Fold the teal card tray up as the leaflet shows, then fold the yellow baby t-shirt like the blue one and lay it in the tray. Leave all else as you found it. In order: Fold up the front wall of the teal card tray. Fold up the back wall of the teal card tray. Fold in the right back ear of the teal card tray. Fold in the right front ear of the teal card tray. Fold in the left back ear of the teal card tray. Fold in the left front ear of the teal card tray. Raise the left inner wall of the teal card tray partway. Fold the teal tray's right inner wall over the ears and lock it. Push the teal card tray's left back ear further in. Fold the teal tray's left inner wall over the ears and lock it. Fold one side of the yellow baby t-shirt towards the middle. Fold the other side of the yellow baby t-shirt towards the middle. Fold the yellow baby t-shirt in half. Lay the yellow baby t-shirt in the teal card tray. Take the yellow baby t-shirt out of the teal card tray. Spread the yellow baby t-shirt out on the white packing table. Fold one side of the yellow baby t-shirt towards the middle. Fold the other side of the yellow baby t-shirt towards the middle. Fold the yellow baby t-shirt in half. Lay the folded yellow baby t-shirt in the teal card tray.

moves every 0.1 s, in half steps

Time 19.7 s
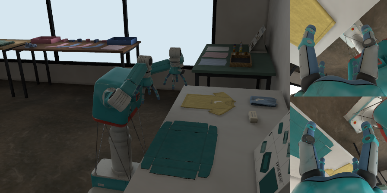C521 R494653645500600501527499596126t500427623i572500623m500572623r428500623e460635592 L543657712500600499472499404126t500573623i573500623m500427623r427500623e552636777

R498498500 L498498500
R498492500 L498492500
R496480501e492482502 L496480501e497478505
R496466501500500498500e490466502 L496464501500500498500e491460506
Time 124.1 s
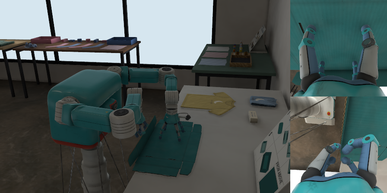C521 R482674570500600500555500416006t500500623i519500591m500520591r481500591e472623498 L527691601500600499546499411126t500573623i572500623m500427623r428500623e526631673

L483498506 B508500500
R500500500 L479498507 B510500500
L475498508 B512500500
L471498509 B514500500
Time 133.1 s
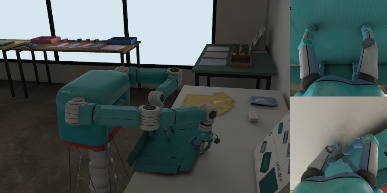C521 R559693557490599503405490529006t500500623i519500591m500520591r481500591e497633532 L513693605510599496546492412126t500573623i573500623m500427623r427500623e537632672

R494498501
R491500504 Lm500503501r501500500
R487500505
R484500504 Lt500499500
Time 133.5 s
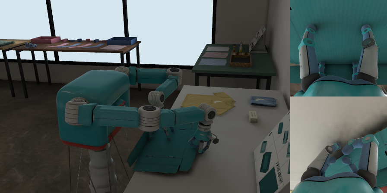C521 R558693558490599503405490529006t500500623i519500591m500520591r481500591e496633529 L513693605510599497546492412126t500573623i573500623m500427623r427500623e537632672

R484498504
R483498504
R483498506
R485498506
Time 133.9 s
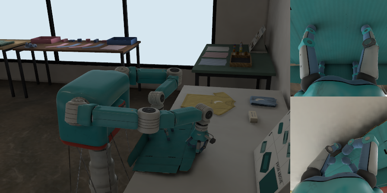C521 R555693559490599503405490529006t500500623i519500591m500520591r481500591e496633525 L513693605510599497546492412126t500573623i573500623m500427623r427500623e537632672

R484498504
R484498504502500500500
R488498503 Lm500503501r502500501
R493498504
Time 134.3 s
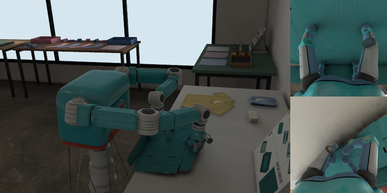C521 R552693560490599503405490529006t500500623i519500591m500520591r481500591e495633521 L513693604510599497546492412126t500573623i573500623m500427623r427500623e537632672

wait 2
R498498500
Rt500500501
L500510502500498500500
L500516502500498502500
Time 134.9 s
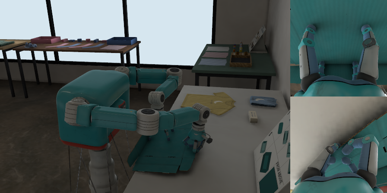C521 R552693560490599503405490529006t500500624i519500591m500520591r481500591e495633521 L513693605509599496547492412126t500573623i573500623m500427623r427500623e537633672

L500520500503500503500m500504502
L500524500504500507500
Rt500501500 L500526502504498507500
L500526502504498507500
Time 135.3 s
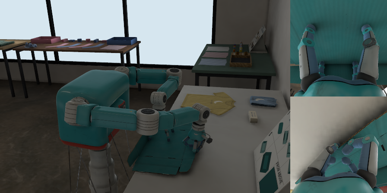C521 R552693560490599504405490529007t500500624i519500591m500520591r481500591e495633521 L514694604504600498547496412126t500573623i574500623m500426623r427500623e537633673

L500526502504498507500i498500500m500505502
L500528502504498509500
Rt500500499 L500528502504498509500i498500501
hold
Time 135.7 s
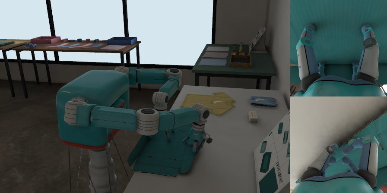C521 R552693560490599503405490529007t500499624i519500591m500520591r481500591e495633521 L514694604500600499547499412126t500573623i574500622m500426623r427500623e537634673

L499526502504500507500i497500502
Rt500501499 Lm500506502
Rt500502500 L499526502
Lt500498501i496500502
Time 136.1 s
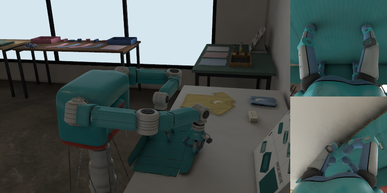C521 R552693560490599503405490529007t500499623i519500591m500520591r481500591e495633521 L514694604500600499547499412126t500573623i574500623m500427623r427500623e537634673

hold
Rt500502499
Rt500502499 L499528502503498505500i495500502
hold
Lm500506503
R500496500 Lt500497501
R500494500t500503499 Li494500502
R498488500 Lm500507502
R496482501t500503498 Lt500497502
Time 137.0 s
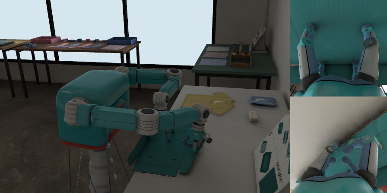C521 R551693560490599503405489529009t500498625i519500591m500520591r481500591e495633521 L514694604500600499547499412126t500573622i574500622m500427623r427500623e537634673

R496478501
R494474501 Li493500503r501500501
R490470502t500508496
R487470505t500509495 Lm500508503
